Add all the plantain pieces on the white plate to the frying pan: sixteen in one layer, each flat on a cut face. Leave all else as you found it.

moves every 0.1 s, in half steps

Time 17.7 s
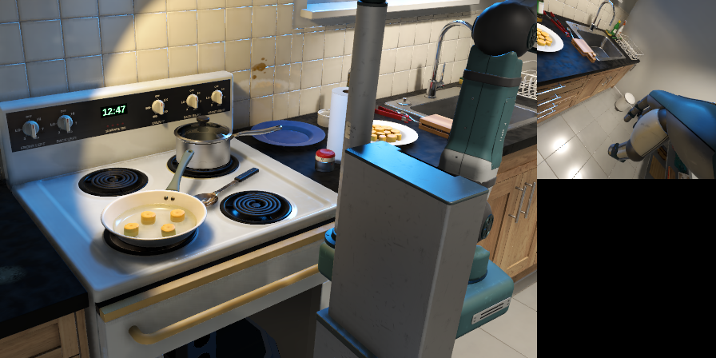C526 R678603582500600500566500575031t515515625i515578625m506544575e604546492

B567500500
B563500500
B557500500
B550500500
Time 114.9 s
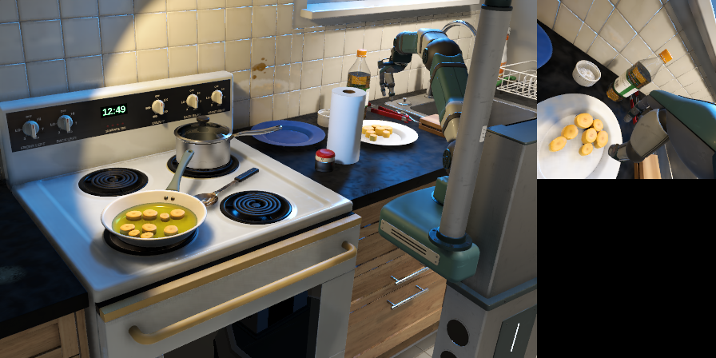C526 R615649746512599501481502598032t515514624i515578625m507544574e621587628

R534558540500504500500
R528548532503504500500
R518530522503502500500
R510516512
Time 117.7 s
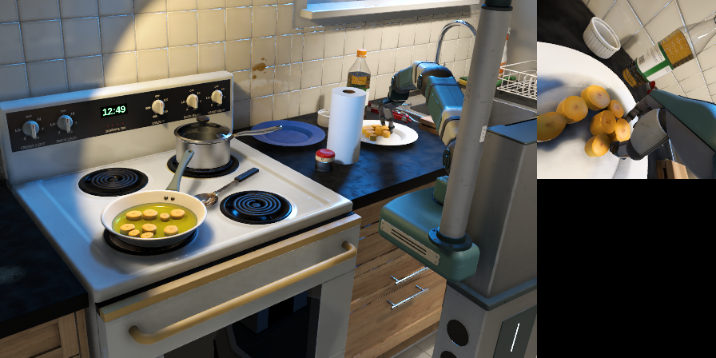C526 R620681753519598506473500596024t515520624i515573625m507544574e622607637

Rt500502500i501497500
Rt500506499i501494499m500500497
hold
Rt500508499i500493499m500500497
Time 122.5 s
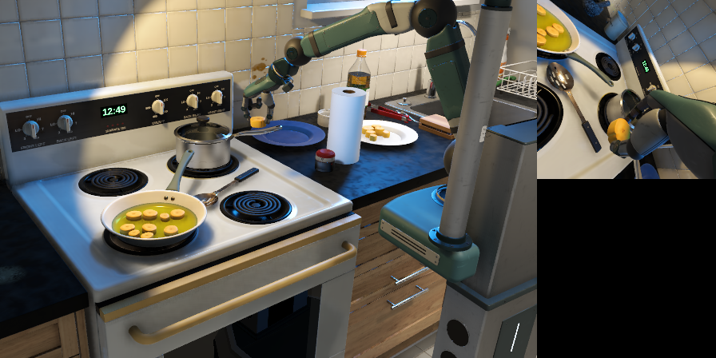C526 R497636629506598520403501526023t515521625i515572626m507545564e595553573

R424528418499480501500
R423530415499480501500
R423530415499480501500
R424530418499480501500
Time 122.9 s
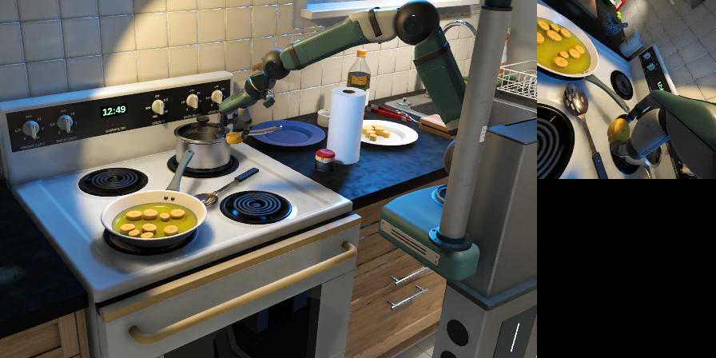C526 R481643612503598520401501512023t515521625i515572626m507545564e585556571

R425528419500482500500
R424530418499482501500
R425532416500482503500
R426534418500484503500
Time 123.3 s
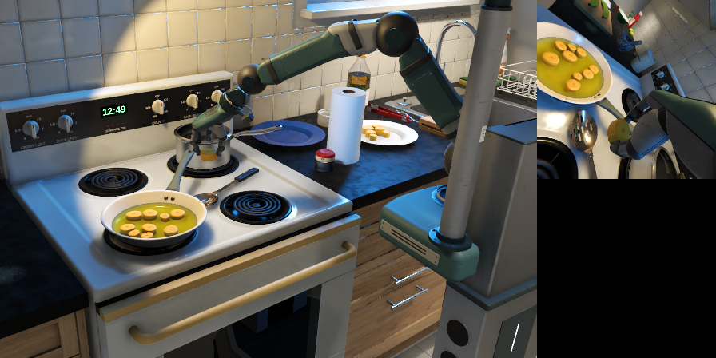C526 R465649596500598521400500498023t515521625i515572626m507545564e574563569

R429534420500484500500
R434534427500486500500t499507499
R440532436499488501500
R451528447499490501500
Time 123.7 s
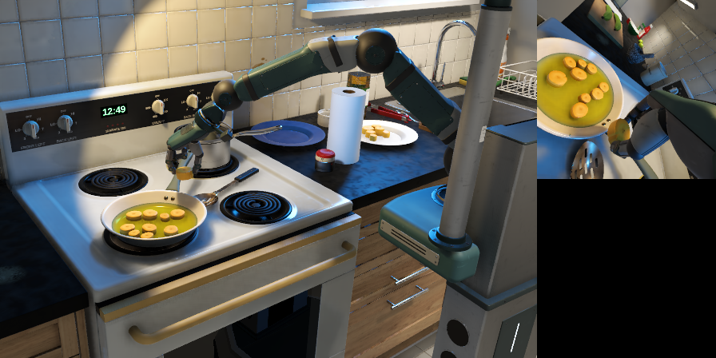C526 R451656581499598520401501489023t514521625i515572626m507545564e563572565

R465522459
R476516473499496501500
R487510482
R494504492501498501500
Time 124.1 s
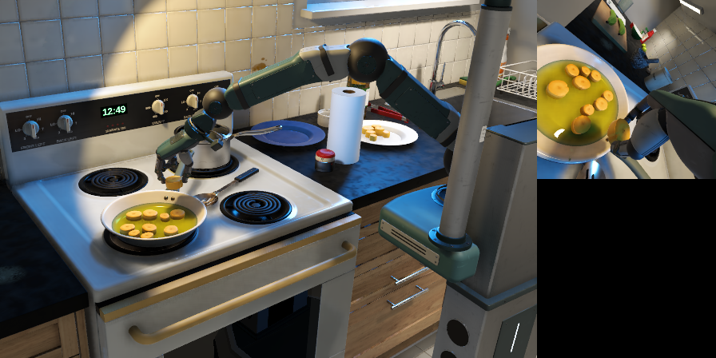C526 R446659576498598520401500486023t514521625i515572626m507545564e558577563

hold
hold
hold
hold
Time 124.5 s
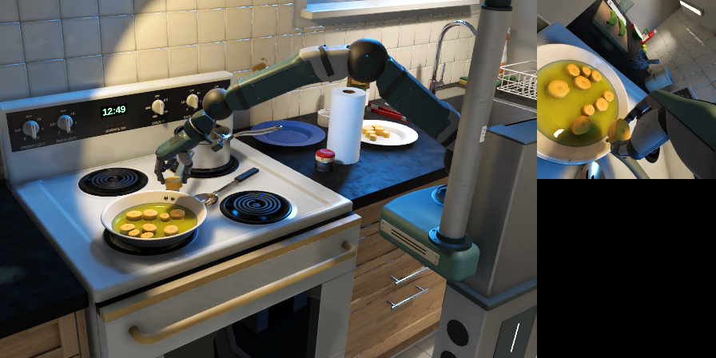C526 R446660576497598520401500486023t514521625i515572626m507545564e558577563

R493504493500500500500
R485512486500498500500
R478528480500496500500
R476542475500496500500
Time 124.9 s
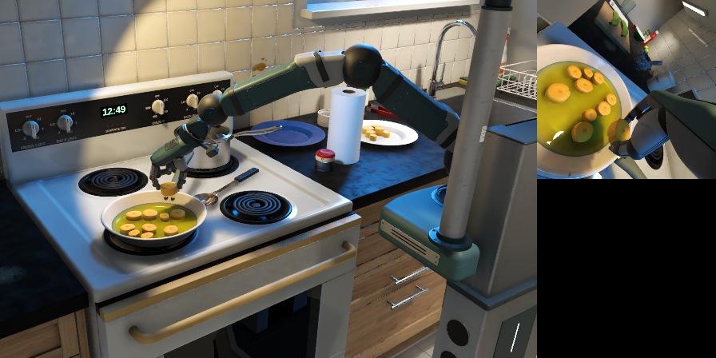C526 R443664573497598520401500484023t514521625i515572626m507545564e555580562

R482550481
R491552492
R497546497
R500536500
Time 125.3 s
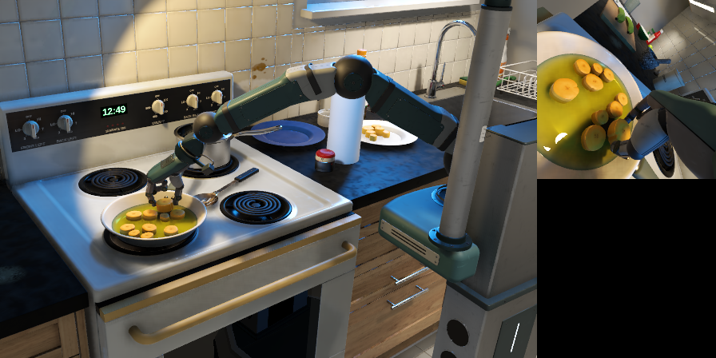C526 R441674571497598520401501483023t514521625i515572626m507545564e551586562

R501524499t501507499
R500516500t501505499i501494499
Rt500502500i500498500
R500502500t500499500i500501500
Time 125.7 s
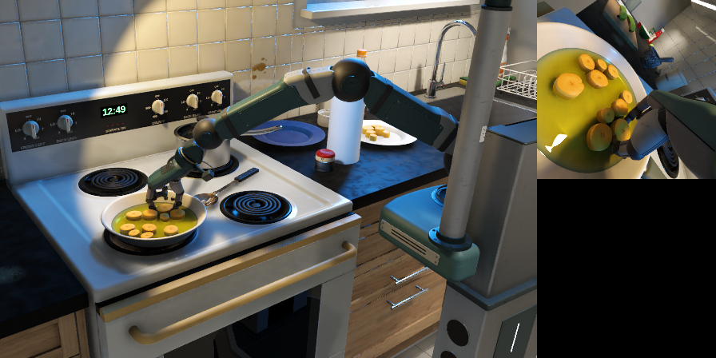C526 R441677571497598520401500483024t514520625i515572626m507545564e550588562

Rt500497500i500503500
Rt500495500i500505500
Rt500496500
Rt500499500m500499503
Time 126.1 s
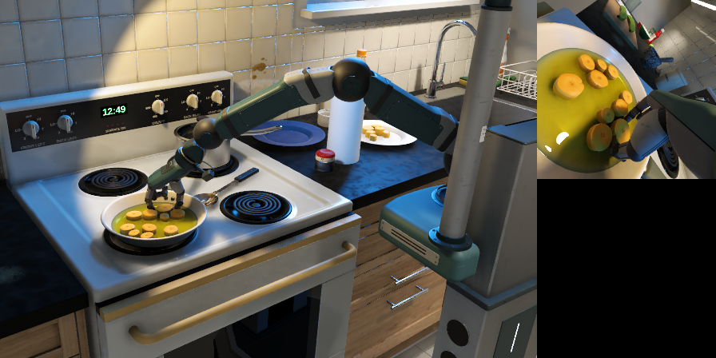C526 R441677571497598520401500483031t514515625i515577626m507545564e550588562

Rm500499506
Rt501501500
Ri501499500m499500506
Rm499500505
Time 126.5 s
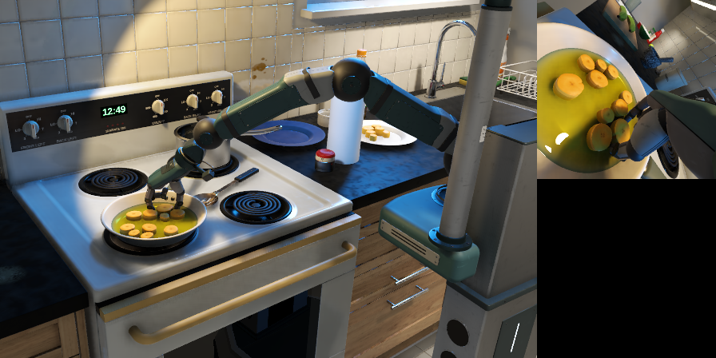C526 R441677571497598520401500483029t515516625i515577626m506544572e550588562

hold
hold
R500488500
R501472501
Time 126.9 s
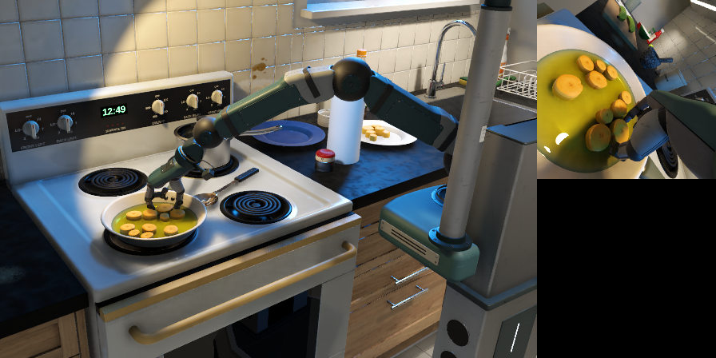C526 R441675571497598520401500483029t515516625i516577626m506544574e550587562

R504450504
R513436509t500501500i499498500
R528424526500504500500t500505499i500494499m500500499
R547422544500508500500t500501500i500498500m500500501
